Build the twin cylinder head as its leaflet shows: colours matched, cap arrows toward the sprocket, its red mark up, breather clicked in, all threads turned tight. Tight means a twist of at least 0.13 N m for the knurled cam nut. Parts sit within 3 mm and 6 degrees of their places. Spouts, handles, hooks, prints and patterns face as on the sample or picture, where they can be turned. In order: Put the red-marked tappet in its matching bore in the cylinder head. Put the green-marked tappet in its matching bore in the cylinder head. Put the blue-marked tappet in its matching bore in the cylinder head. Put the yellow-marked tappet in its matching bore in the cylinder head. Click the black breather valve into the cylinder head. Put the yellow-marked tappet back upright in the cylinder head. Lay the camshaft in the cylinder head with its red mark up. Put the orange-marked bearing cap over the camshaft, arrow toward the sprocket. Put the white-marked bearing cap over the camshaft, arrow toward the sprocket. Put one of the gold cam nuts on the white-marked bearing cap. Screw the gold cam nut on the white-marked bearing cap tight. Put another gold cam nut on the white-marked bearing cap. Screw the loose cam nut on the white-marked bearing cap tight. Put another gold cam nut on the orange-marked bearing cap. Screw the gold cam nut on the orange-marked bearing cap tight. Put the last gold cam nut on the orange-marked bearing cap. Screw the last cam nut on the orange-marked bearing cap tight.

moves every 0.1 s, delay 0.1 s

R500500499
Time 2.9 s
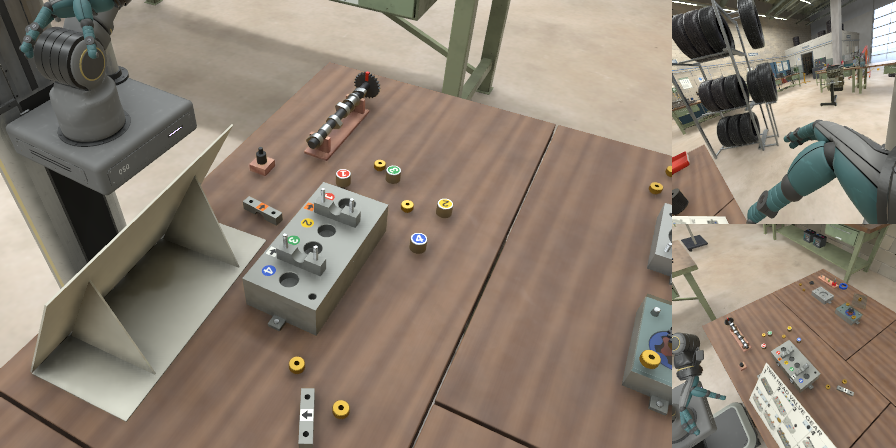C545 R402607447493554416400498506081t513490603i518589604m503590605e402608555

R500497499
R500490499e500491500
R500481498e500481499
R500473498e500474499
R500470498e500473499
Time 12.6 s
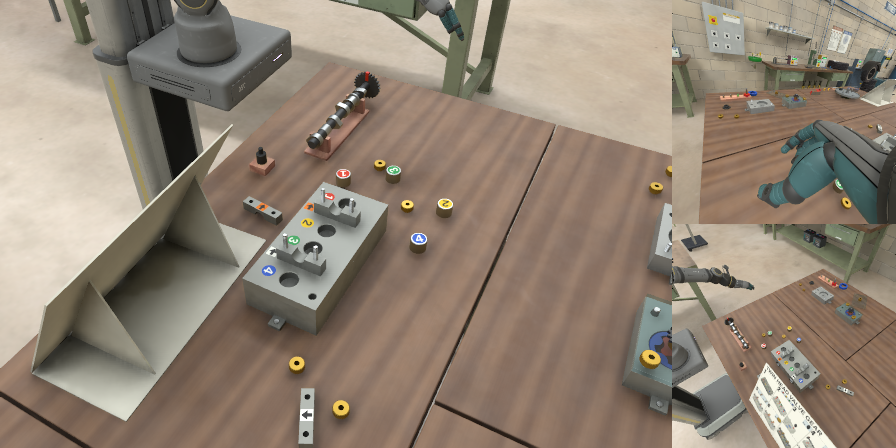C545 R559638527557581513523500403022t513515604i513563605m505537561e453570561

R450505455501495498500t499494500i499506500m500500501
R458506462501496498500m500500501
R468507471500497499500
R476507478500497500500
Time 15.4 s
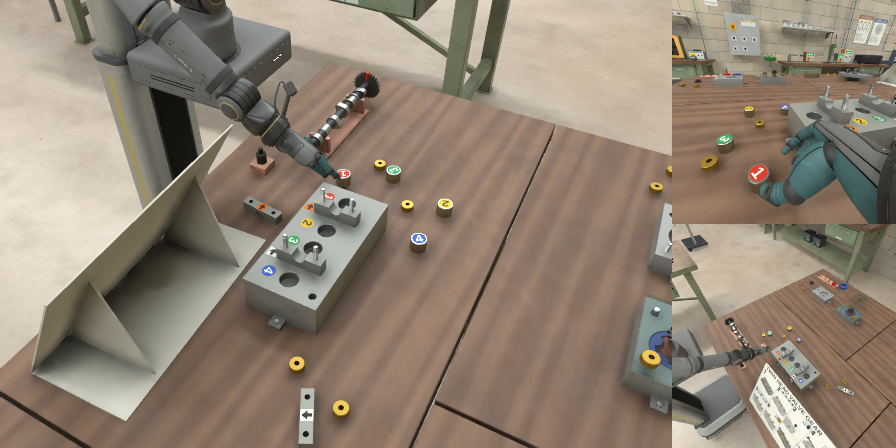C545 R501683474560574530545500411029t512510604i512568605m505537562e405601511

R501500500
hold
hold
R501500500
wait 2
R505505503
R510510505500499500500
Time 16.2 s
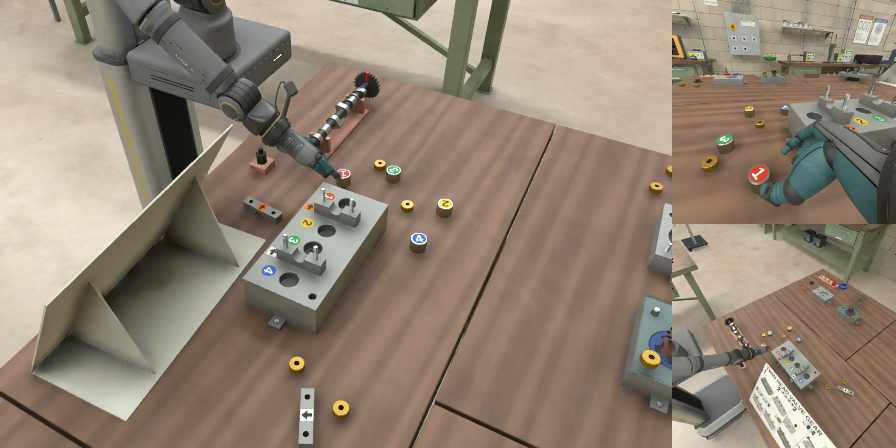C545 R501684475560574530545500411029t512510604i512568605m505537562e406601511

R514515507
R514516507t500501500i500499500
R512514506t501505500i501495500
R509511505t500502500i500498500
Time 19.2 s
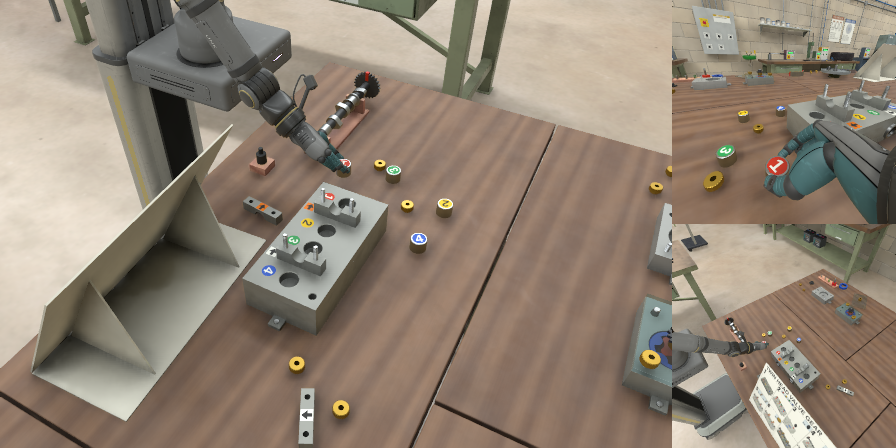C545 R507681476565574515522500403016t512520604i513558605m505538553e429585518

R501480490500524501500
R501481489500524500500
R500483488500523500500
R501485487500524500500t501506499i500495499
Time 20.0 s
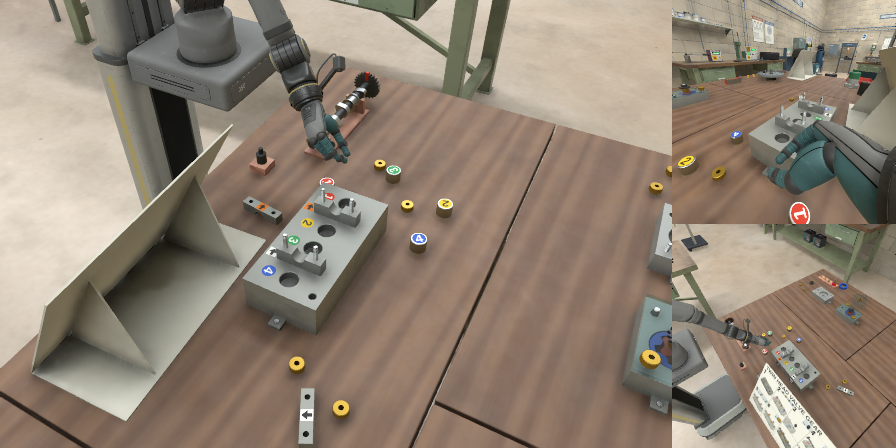C545 R508670466564574479468500405004t513528604i513551605m505536560e447576533

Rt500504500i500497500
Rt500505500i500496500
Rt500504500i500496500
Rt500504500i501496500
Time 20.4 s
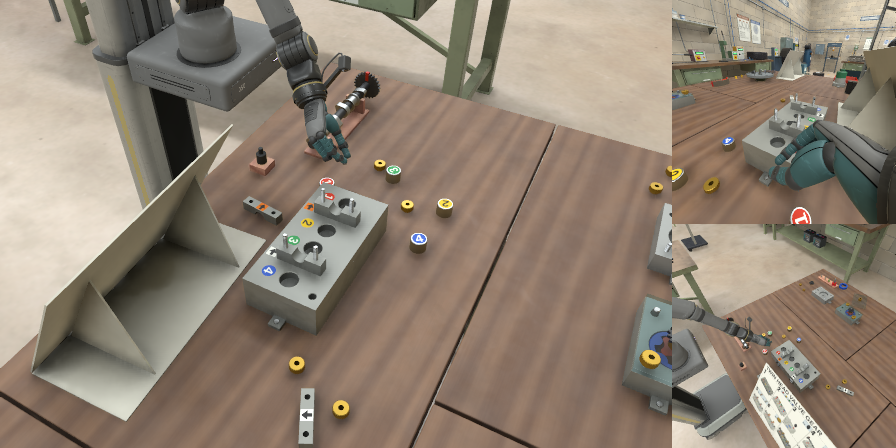C545 R508670466563574476465500406000t513532604i513548605m505537563e448576534

R500500500t500497500i500501500
R497501503500504500500t500489500i499509500
R493502507500509500500t500484500i499515500
R490504512500514500500t500482500i499518500
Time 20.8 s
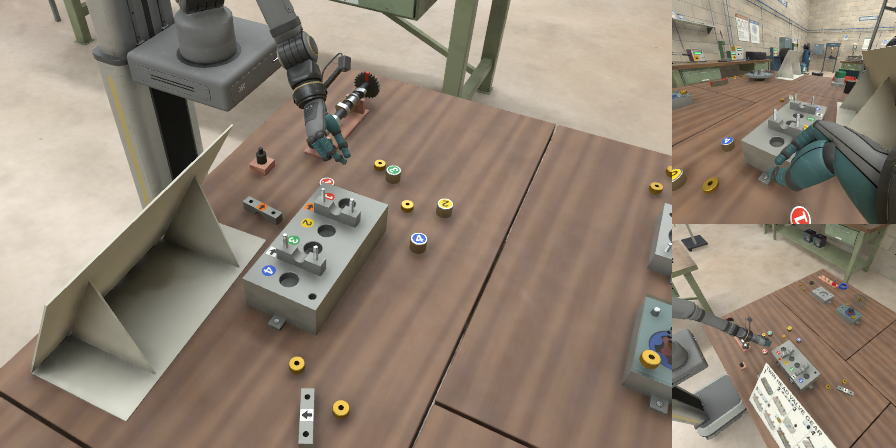C545 R507670466562574474461500408008t513524604i513554605m505537563e448576534

R489506515500518500500t500486500i500514500
R489508515500521500500
R489510515500522501500
R489511514500522501500
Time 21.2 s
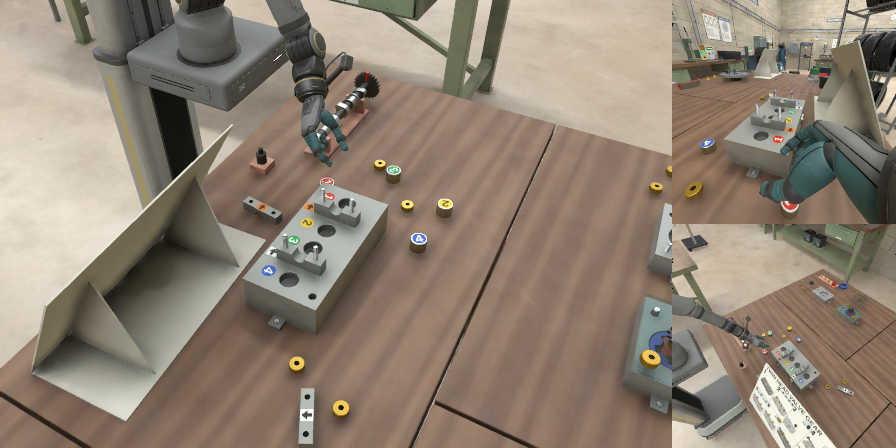C545 R503672471555574461441500419028t513511604i513568605m505537563e452576536

R490511513500522500500
R490512512500522500500
R492513511500522500500
R493516510500522501500
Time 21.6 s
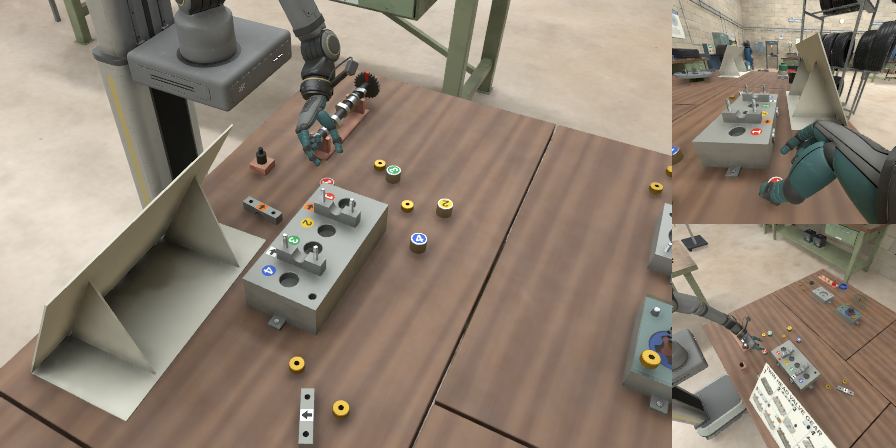C545 R499676475543574448422500437029t513511604i513568605m505537563e457580535

R494517509500522501500
R495517508500519501500
R496515505500515500500
R498511503500510500500
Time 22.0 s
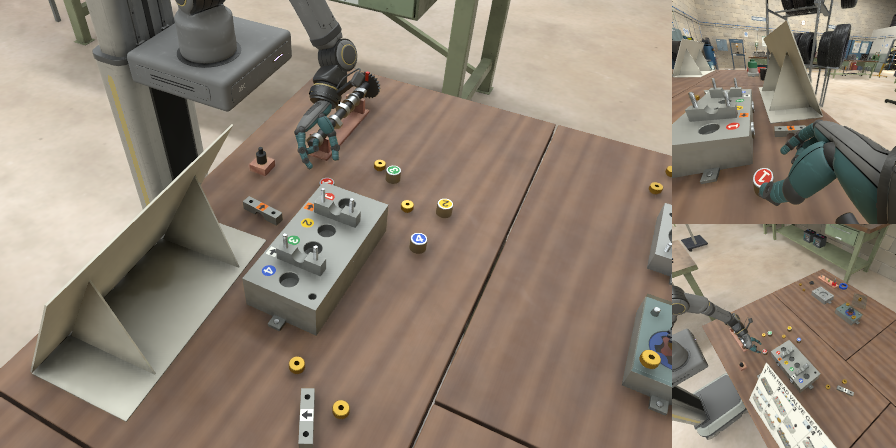C545 R496682478529574439410499456029t513511604i513568605m505537563e463585532

hold
hold
hold
hold
R502505495
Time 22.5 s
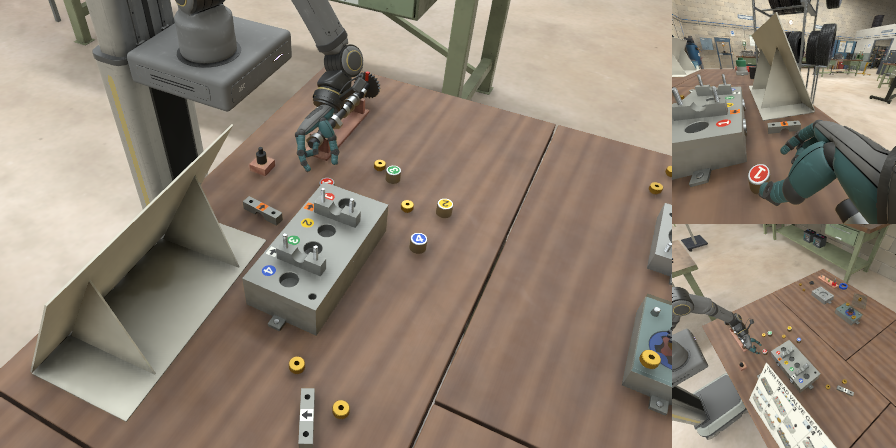C545 R496684478526574438408499461029t513511604i513568605m505537563e464587532

R504510490
R506515486
R506516486t500502500
R505514488t500506500i500495500m500500499
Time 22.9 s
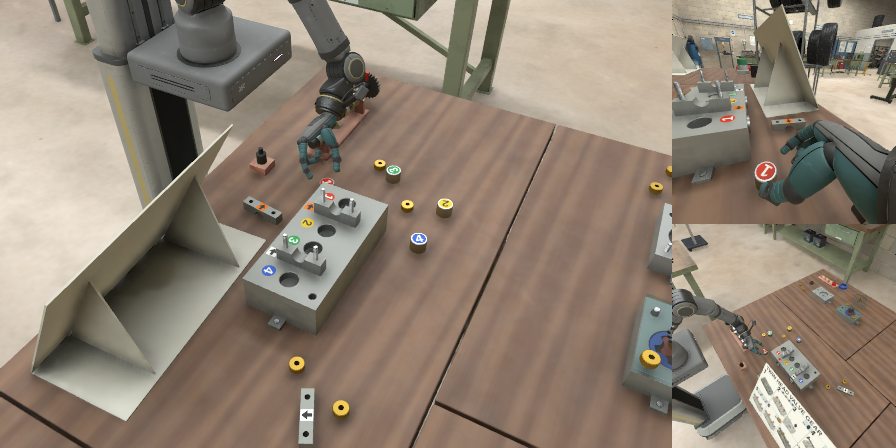C545 R498688474526574438408499461029t513511604i513568605m505537563e467591529

R504510491t500502500i500498500
R502505494t500504500i500496500
Rt500498500i500501500
R500500499m500500501
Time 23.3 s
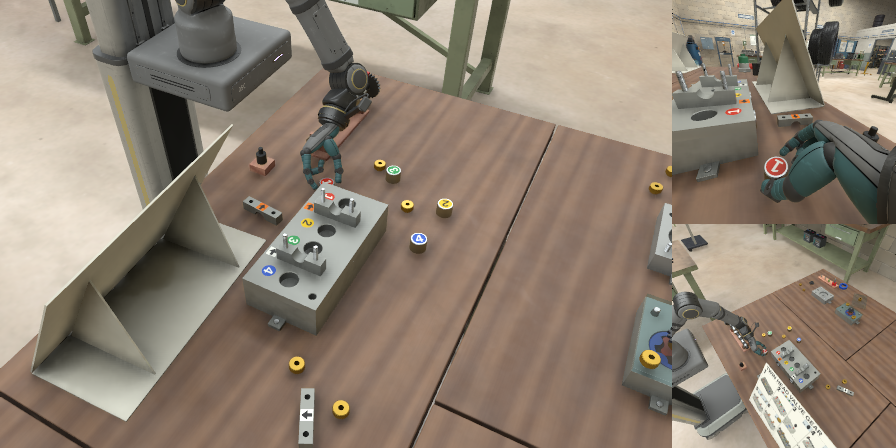C545 R499691472526574438408499461025t513513605i513565605m505537562e468594528

R500500500t500502500i500497500
Rt500505500i500495500
hold
Rt500505500i500495500
Rt500504500i500495500
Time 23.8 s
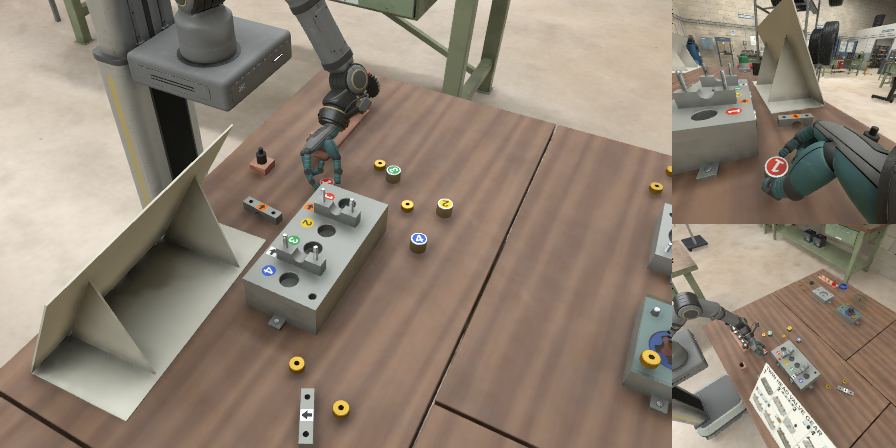C545 R499691472526574438408499461017t513518605i513560605m505537563e468594528

Rt500504500i500495500
Rt500502499i500497499m500500499
Rt500506498i500494498m500500498
Rt501510498i501491498m500500497
hold
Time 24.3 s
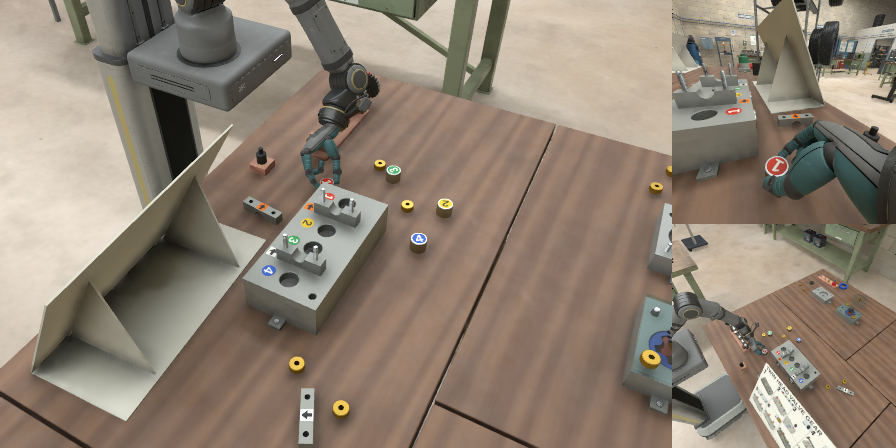C545 R499691472526574438408499461016t513519604i513558605m505537561e468594528

Rm500500497
Ri501491498
Rm500500497
hold
R500498499
R500490499m500500498
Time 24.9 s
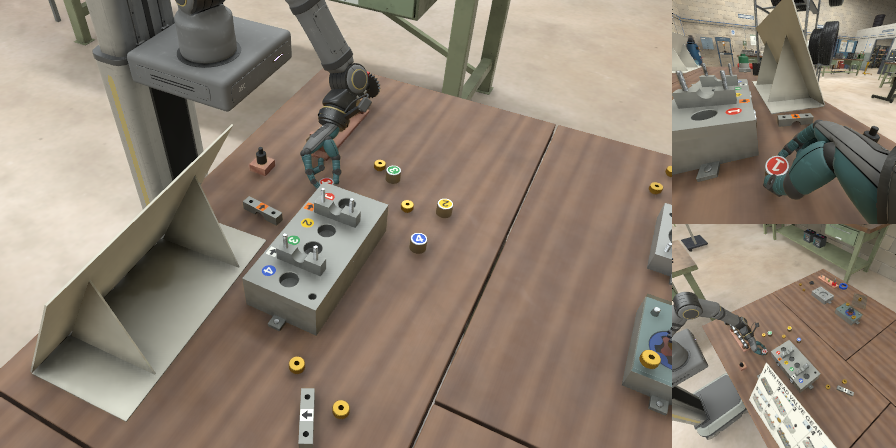C545 R499691472526574438408499461015t513520604i513558605m505537557e468594528

R501478497
R503463491
R506452482t500509498m500500498
R510450470
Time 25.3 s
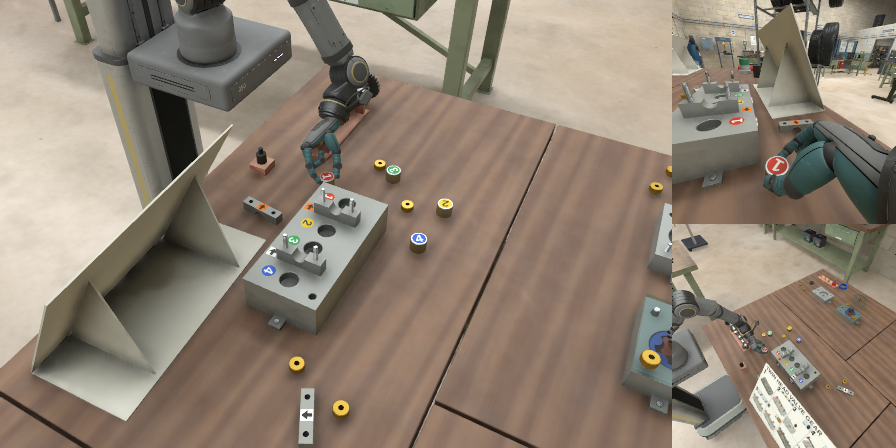C545 R499683470526574438408500461015t513520604i513558605m505537555e464588530

R514455460
R517470450
R519486446500501500500
R516503452
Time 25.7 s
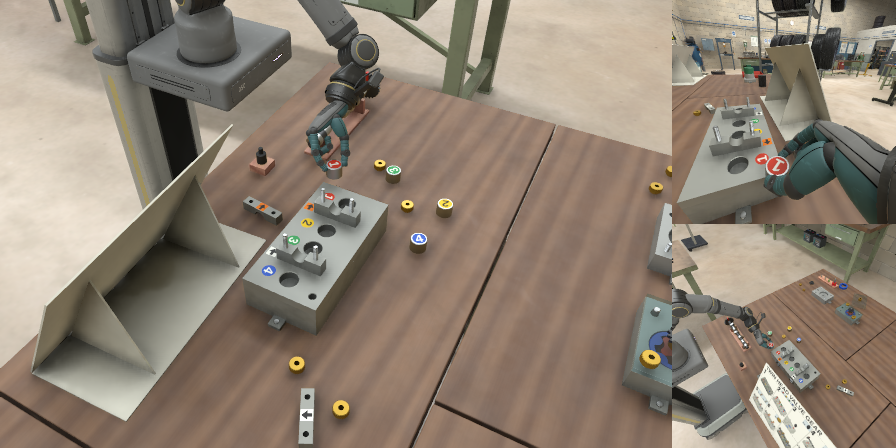C545 R505668454526574438408500461015t512520604i513558605m505537553e462589527

R512513464
R507513480
R503508491
hold
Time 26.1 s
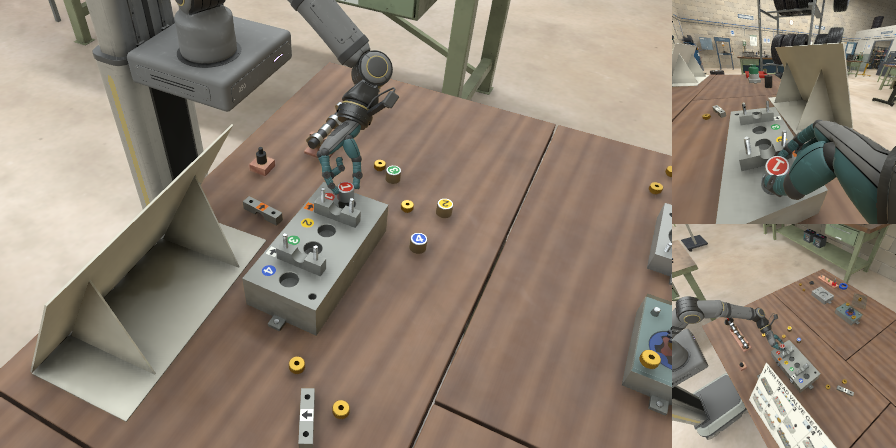C545 R508672445525575438408500462015t512520604i513558605m505537553e466597523

hold
hold
R500501500500500499500
R500503500
R500504500
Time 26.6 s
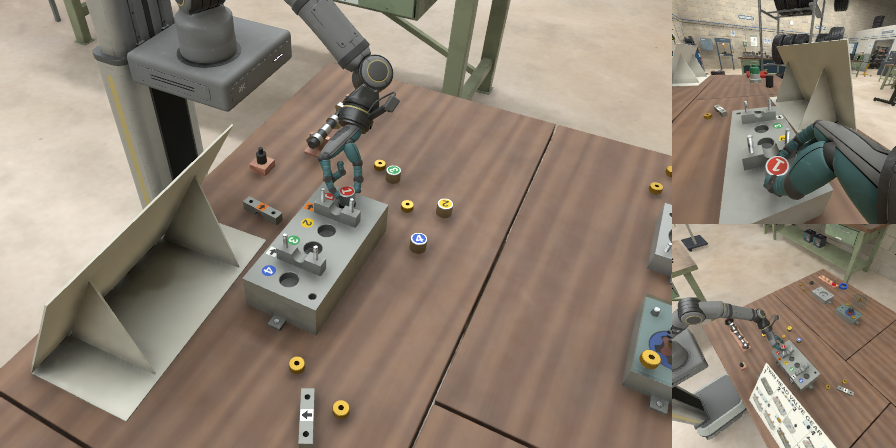C545 R508672445526574438408500462015t512520604i513558605m505537553e466597522

R500504500
R501504500
R500505500
R500507500
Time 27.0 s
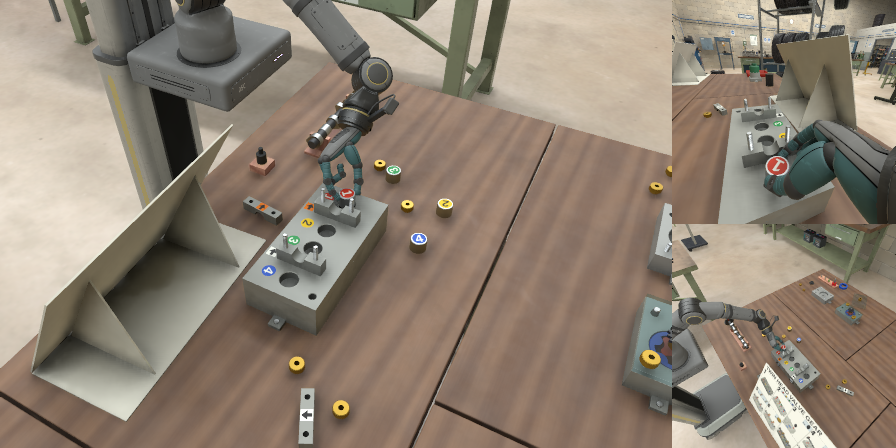C545 R509674445526574438408500462015t512520604i513558605m505537553e466598522

R500508500
R500508500
R500506500
R500503500
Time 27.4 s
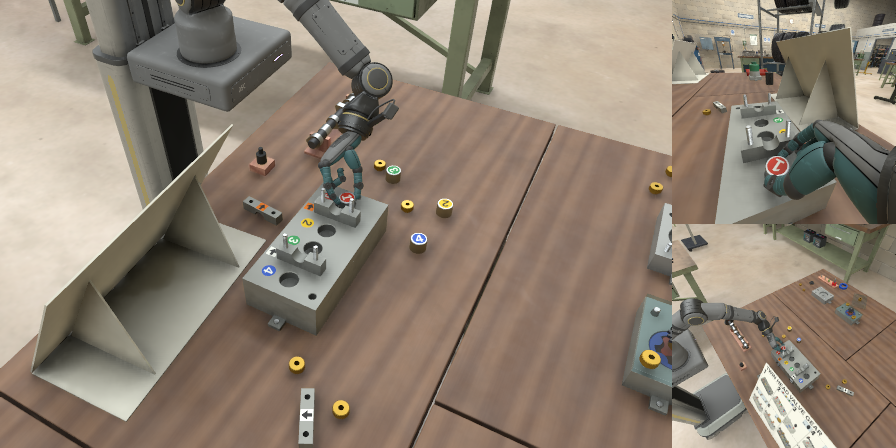C545 R509677445526574438408500462015t512520604i513558605m505537553e467599522

hold
hold
Rt501504499i501495499
Rt499500500i500499500
Rt500499500i500501500
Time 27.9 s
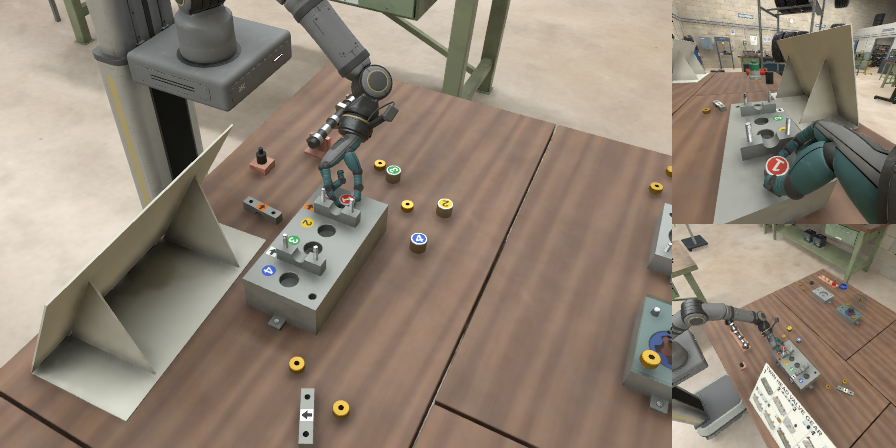C545 R509677445526574438408500462016t513519604i513559606m505537553e467600522

R500500500t500499500i500502500
Rt500498500i500502500
Rt500497500i500503500
Rt500494500i500505500m500500503
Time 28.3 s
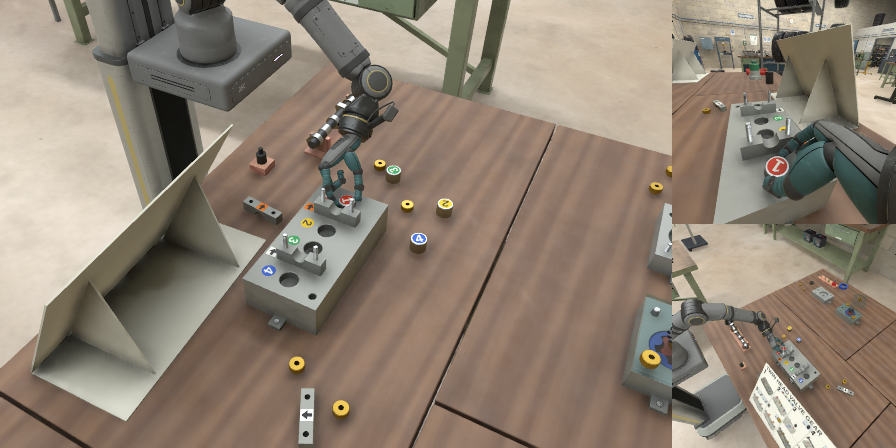C545 R509677445526574438408500462019t513518604i513561606m505537553e467600522

Rt500494500i500505500m500500505
Rm500500505
Rt500498500m500500505
Rt500501500m500500504
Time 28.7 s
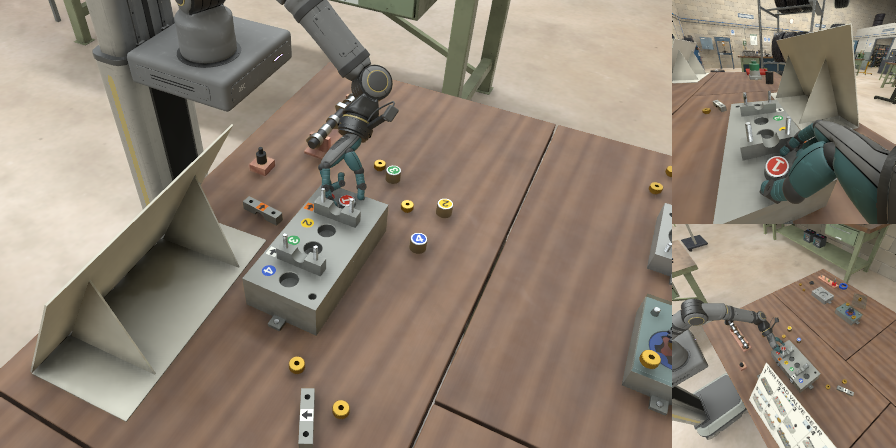C545 R509677445526574438408500462026t513512604i513566606m505537559e467600522

Rm500500503
hold
Ri500500499
hold
Ri500499500
R500496500t500496500i500503500
R501488501500499500500
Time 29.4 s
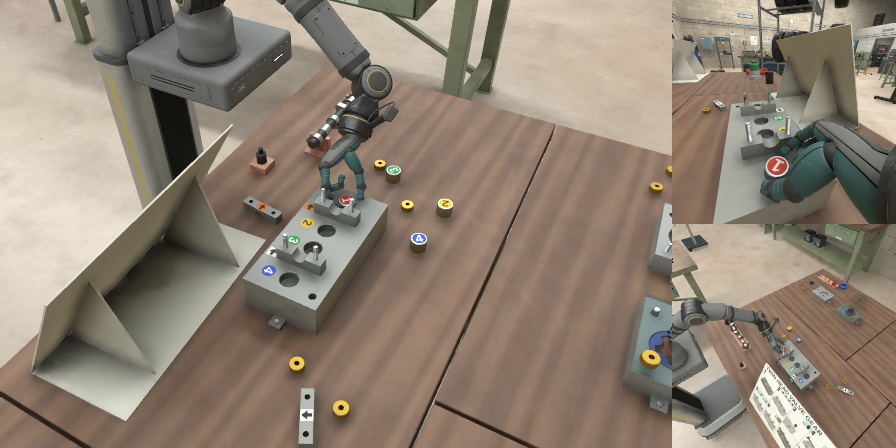C545 R509677445526574438408500462026t513513604i513566605m505537562e467600522

R505481511501497500500t500497500i500502500
R513478527502493501500t500499500
R520483543504489502500
R525492551504486503500
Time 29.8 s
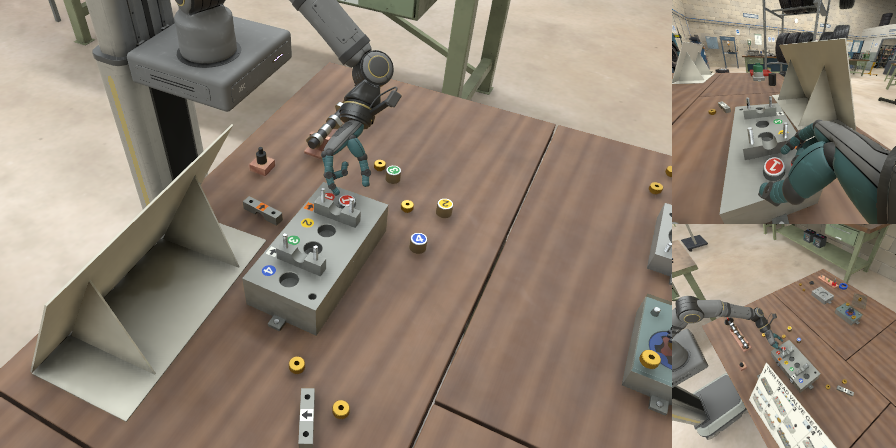C545 R512671452529575441411500455030t513510604i513568605m505537562e465593526

R527501554505484503500
R527509554505484503500e502491512
R526515553505484503500
R525521551505485503500
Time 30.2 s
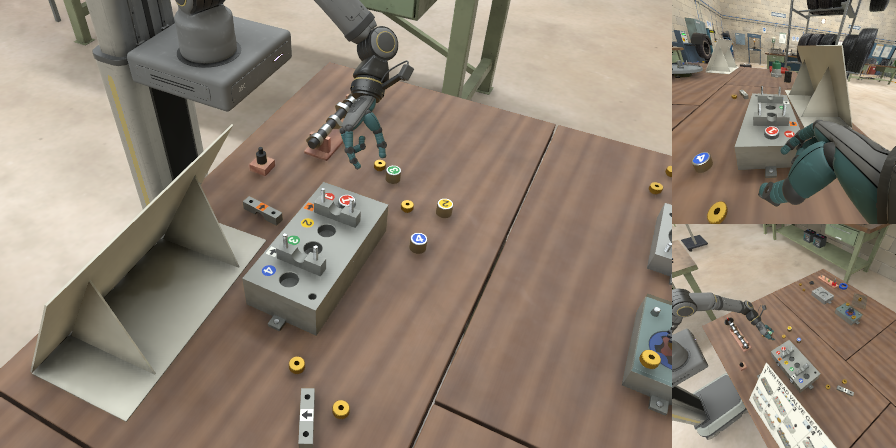C545 R521673471537580452420500440030t513510604i513568605m505537562e466589531

R522524544504486503500
R518526534503489503500
R511521522502493502500
R506513511
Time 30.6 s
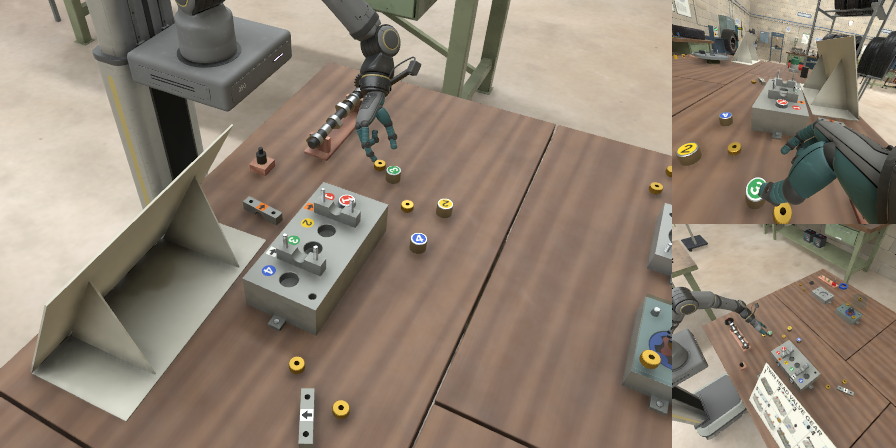C545 R528681484540583460430500429030t513510604i513568605m505537562e470591533

hold
hold
hold
R503505496
R506511493
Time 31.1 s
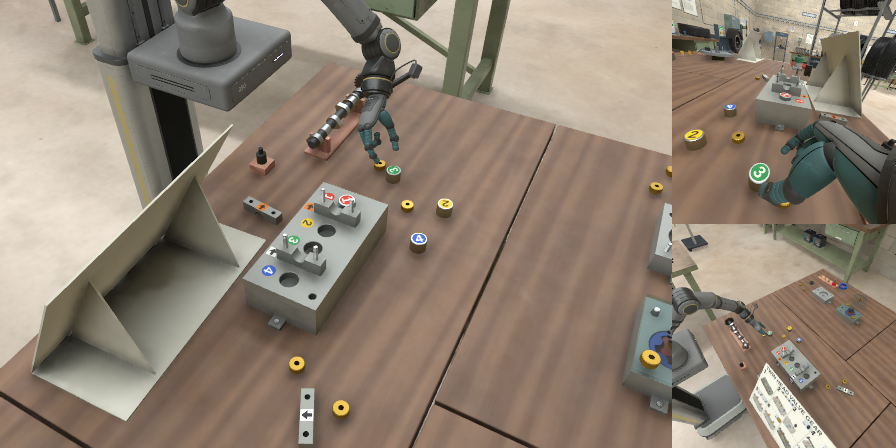C545 R529683486540583461430500428030t513510604i513568605m505537562e470592533

R508517490
R508518490500499500500t500501500i500499500
R507516492t500505500i500495500
R505512494t500502500i500498500
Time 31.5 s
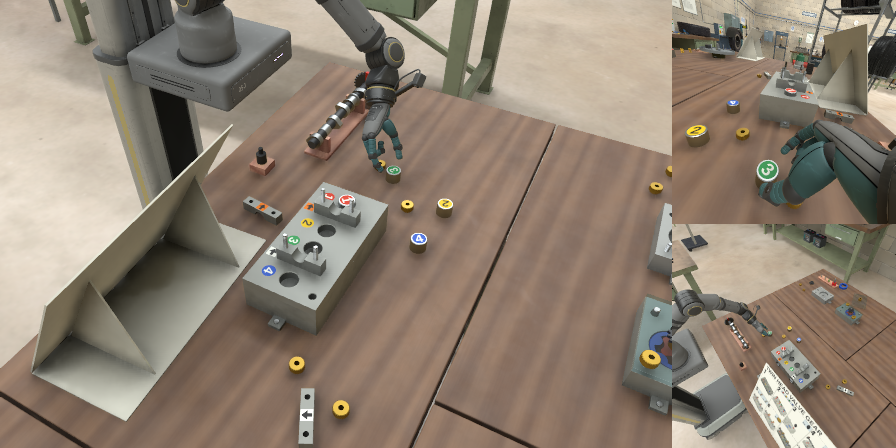C545 R531688483540583461431500428029t513511604i513567605m505537562e474597531

R503507496t500504500i500496500
R501503498t500499500i500501500
Rt500499500
Rt500502500i500498500
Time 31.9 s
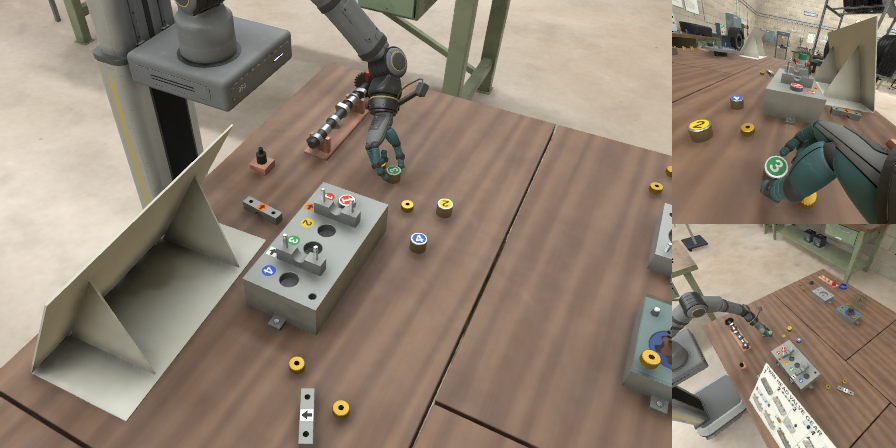C545 R533691481541583461431500428025t513513604i513565605m505537562e474599530

Rt500505500i500496500
Ri500496500
Rt500505500i500496500
Rt500504500i500496500
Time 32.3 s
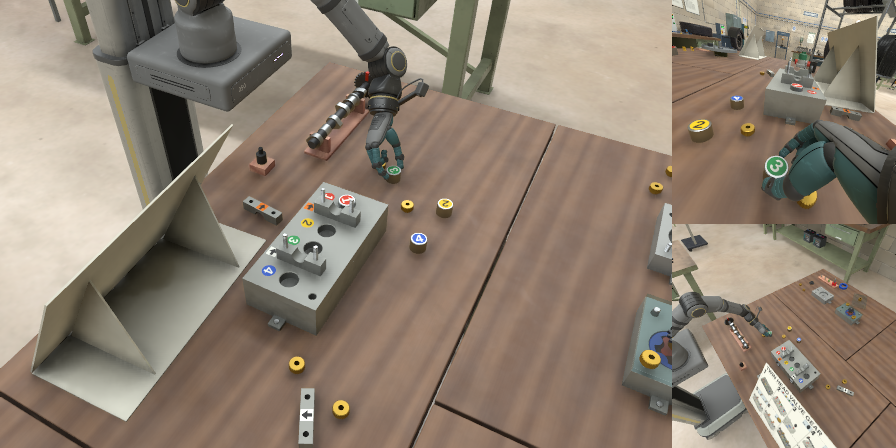C545 R533691482541583461431500428019t513518604i513561605m505537562e474599530

Rt500504500i500496500
Rt500501500i500499500
Rt500504499i500496499
Rt500509498i501492498m500500497
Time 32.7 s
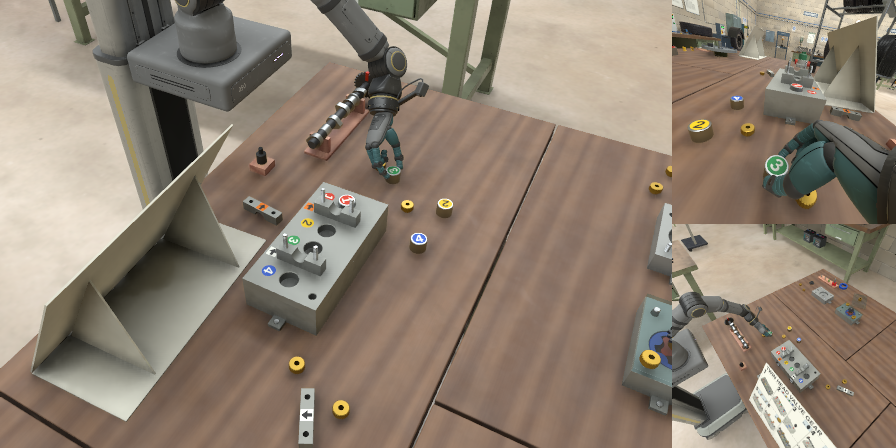C545 R533691482541583461431500428017t513519605i513559605m505537562e474599530

hold
Rt501509498i501491498
Rm500500497
hold
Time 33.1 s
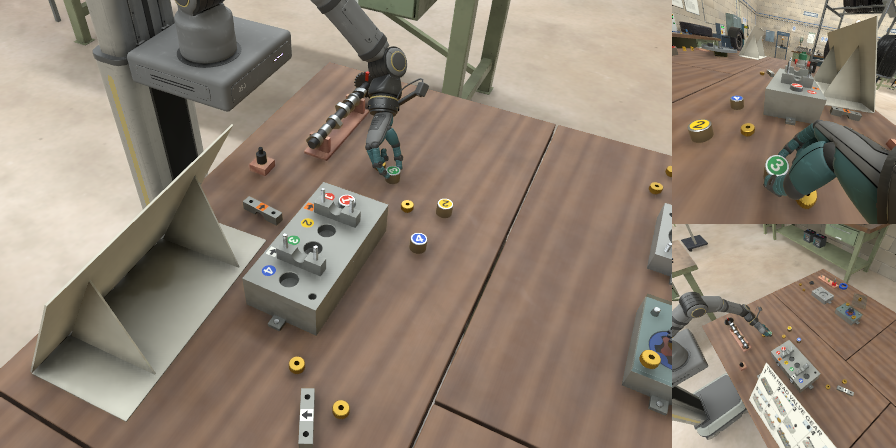C545 R533691481541583461431500428015t513520604i513559605m505537558e474599530

Rm500500497
hold
Rm500500498
R500498499
R499489499500501500500m500500498
R498477497
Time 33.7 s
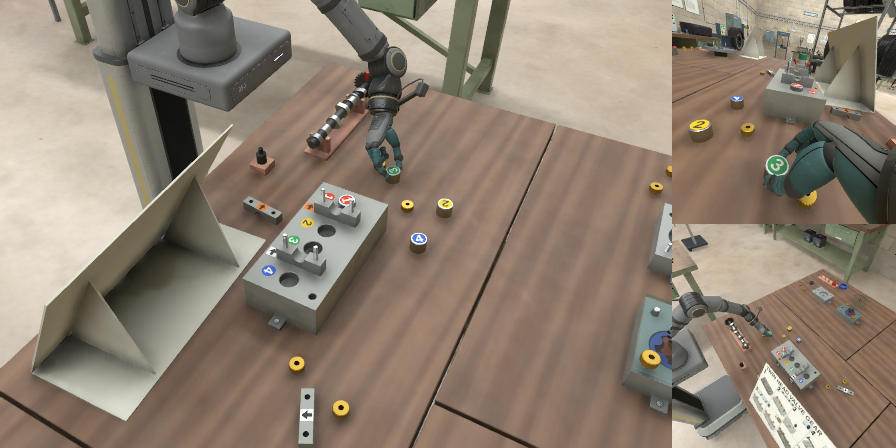C545 R533690481541583461431500428015t513520604i513559605m505537555e474599530

R496459493500503500500
R493446488500505500500m500501499
R490438483500506500500
R487438478500507500500
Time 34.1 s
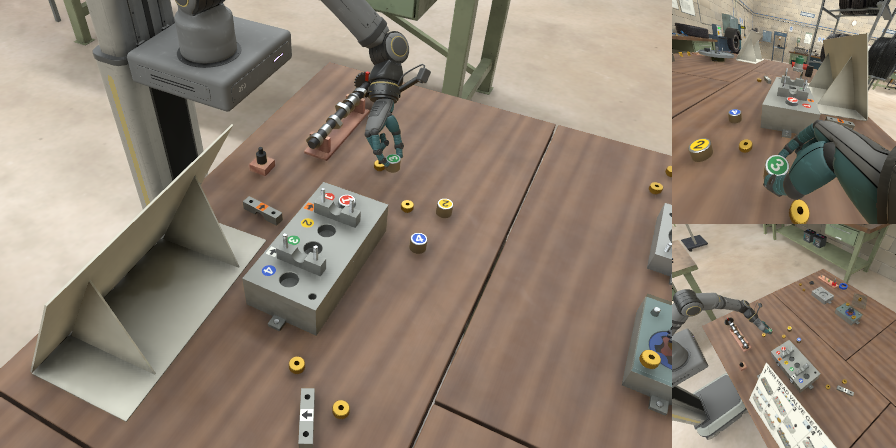C545 R531674478539583459427500431015t513520604i513559605m505538553e468591532

R483441472500507500500
R480444466500507500500
R476450461500507500500
R474456456500508500500
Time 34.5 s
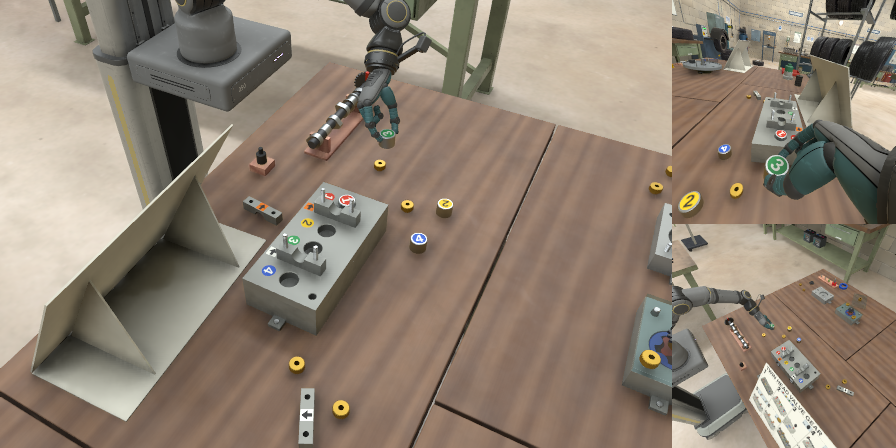C545 R525656469536583457423500437015t513520604i513559605m505538553e461584533

R471466451500508500500
R469474447500508500500
R467485444500508500500
R466494443500508500500
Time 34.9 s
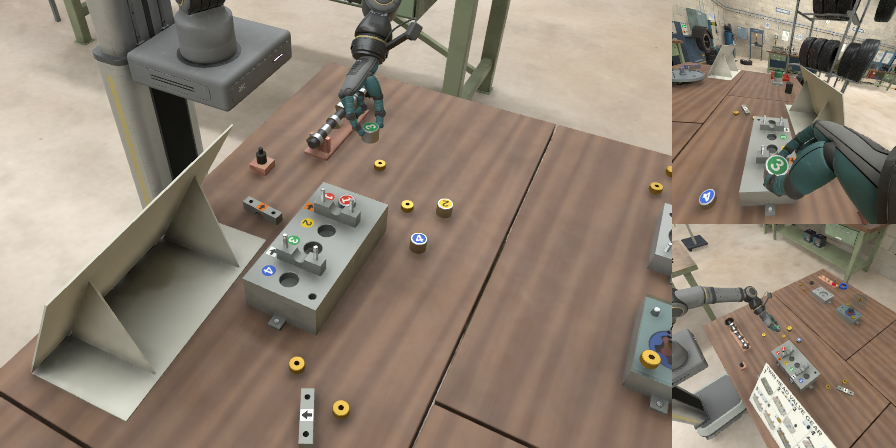C545 R515645452532583454417501444015t513520604i513559605m505538553e457584529

R466507443500507500500
R467517445500507500500
R469528449499507500500
R472537454499507500500
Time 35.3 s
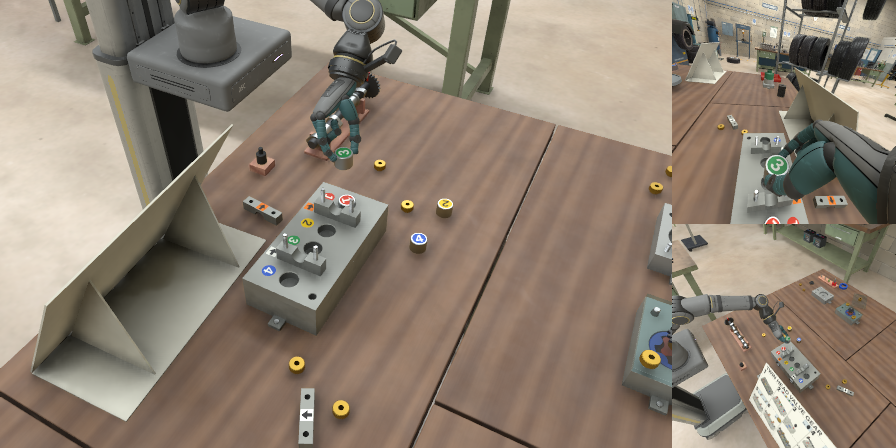C545 R504647433527583452412501452015t513520604i513559605m505538553e457592520

R476547460499507500500
R481553468500506500500
R486550477500505500500
R491541486499504500500
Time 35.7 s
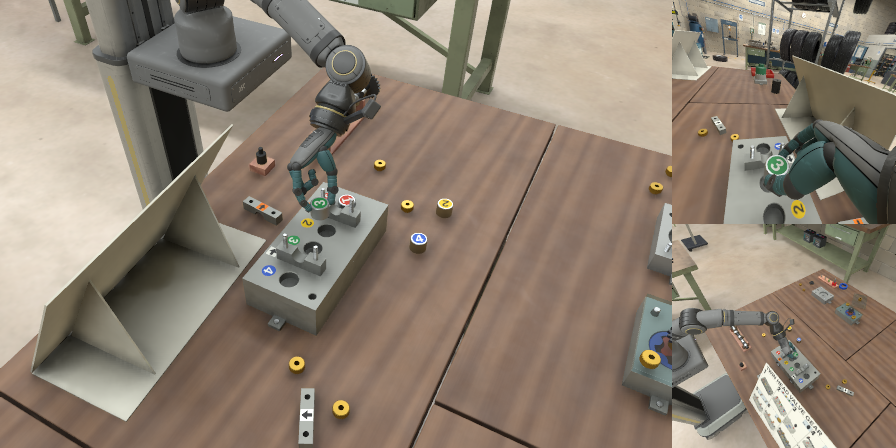C545 R496663419523583450409501459015t513520604i513559605m505538553e459606512

R496526493
hold
R500503499500500500500
hold
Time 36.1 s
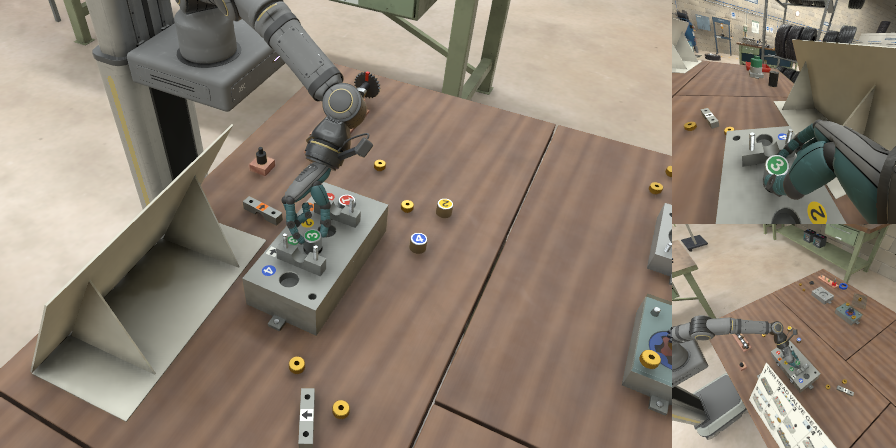C545 R494672417522583448408500461015t513520604i513559605m505538553e460611511

hold
R500501502
R500502503
R500503502
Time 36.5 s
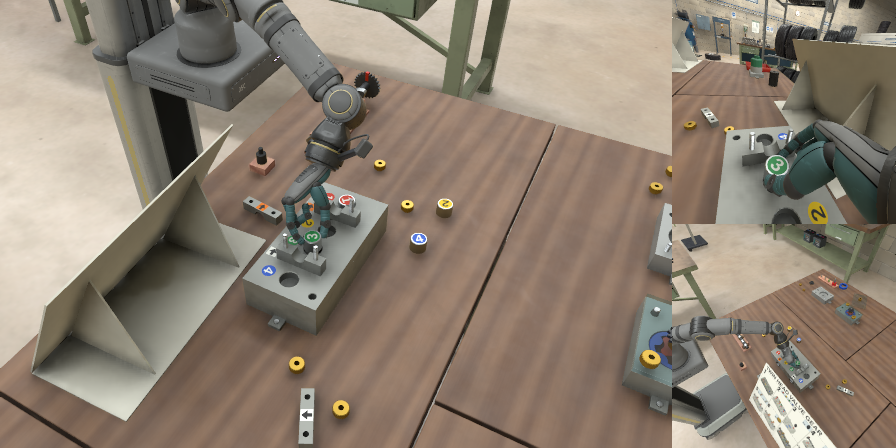C545 R494673417522583449408500461015t513520604i513559605m505538553e460611511

R500503501
R500504500
R500505500
R500506500
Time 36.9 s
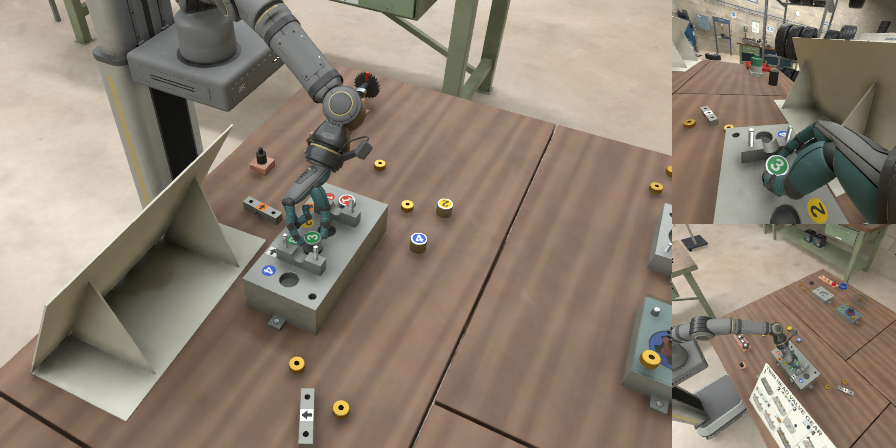C545 R494674417522583449408500461015t513520604i513559605m505538553e460611511

R500507500
R500507500
R500506500
R500504500
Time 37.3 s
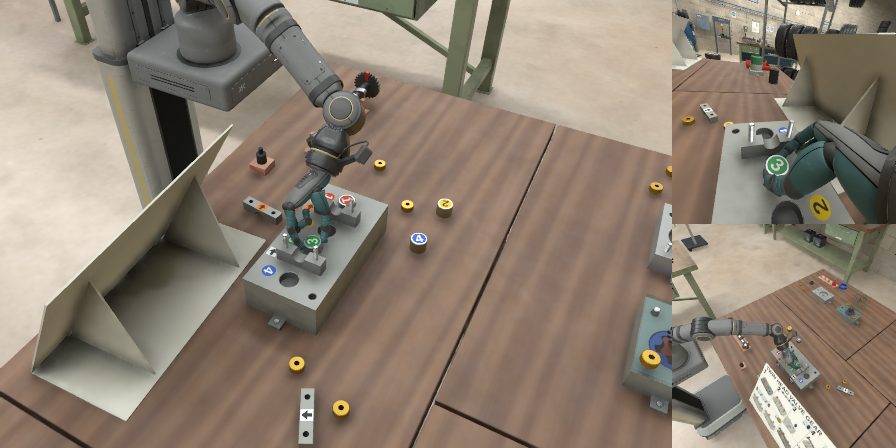C545 R494677417522583449408500461015t513520604i513559605m505538553e460613510

hold
hold
hold
Rt500504499i501495499
Rt499500500i500499500
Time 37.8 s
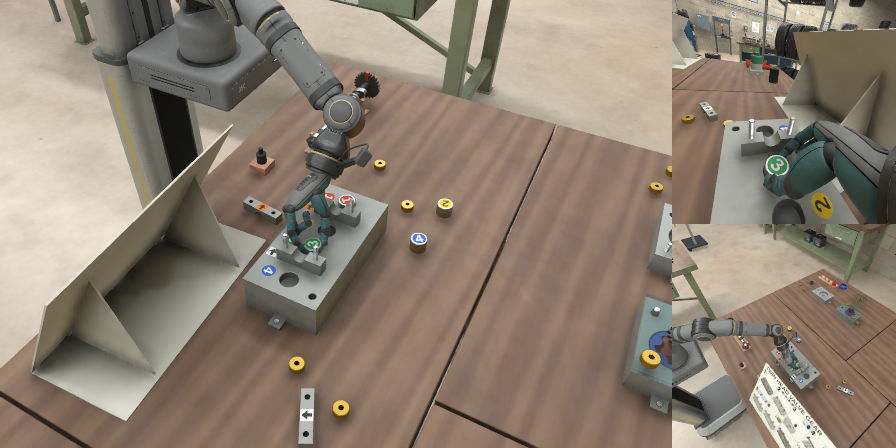C545 R494677417522583449408500461016t513520604i513559605m505538553e460613510

Rt500499500i500501500
Rt500499500i500502500
Rt500498500i500502500
Rt500497500i500503500
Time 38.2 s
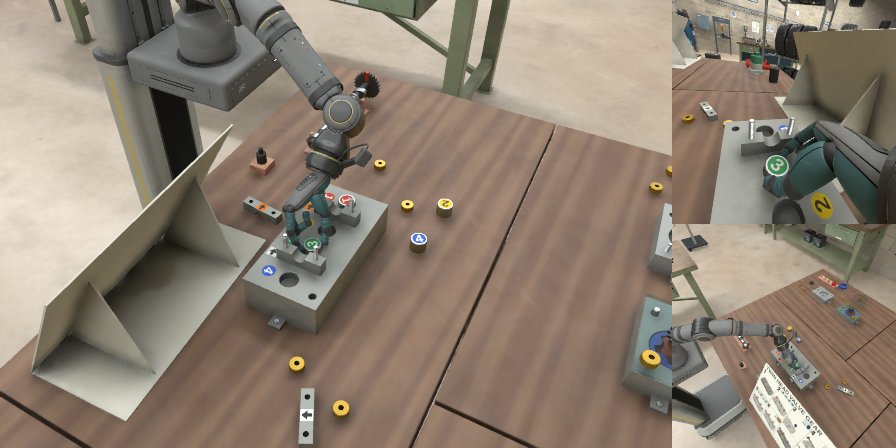C545 R494677417522583449408500461018t513519604i513561605m505538553e460613510

Rt500496500i500502500
hold
Rt500499500
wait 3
R501491501500499500500t500496500i500504500m500499503
R502479501500497500500m500500505
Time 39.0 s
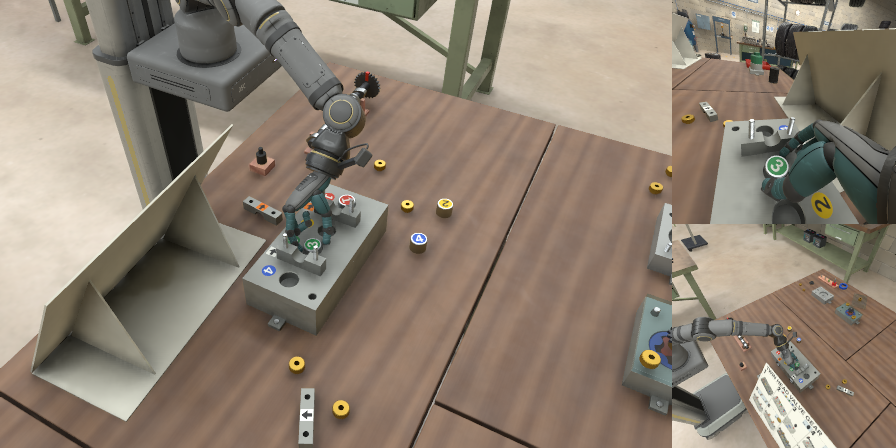C545 R494677417522583449408500461023t513515604i513564605m505537554e460613510

R505460502500490500500t500496500i500504500m500500505
R509446503500484500500m500500505
R514440505500479500500m500499504
R520442507500477500500m500499503
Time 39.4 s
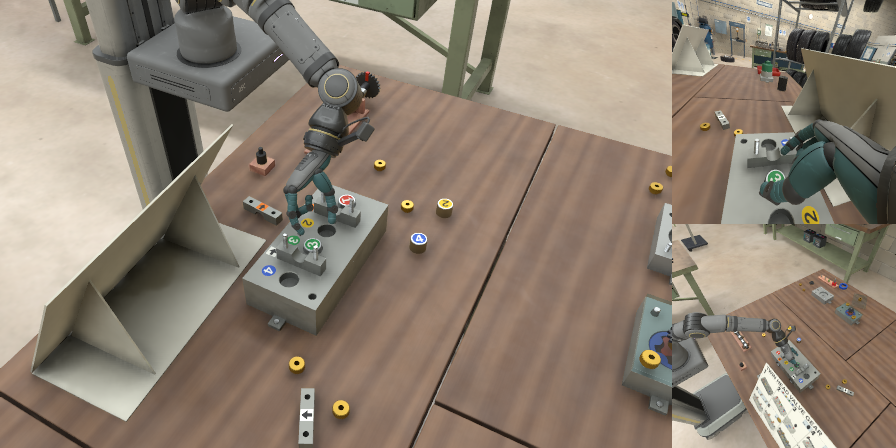C545 R497661418529583453415500447028t513511604i513567605m505537560e456601513

R527449509500476500500m500500502
R534456511500476500500
R541469514500476500500
R545483515500476500500
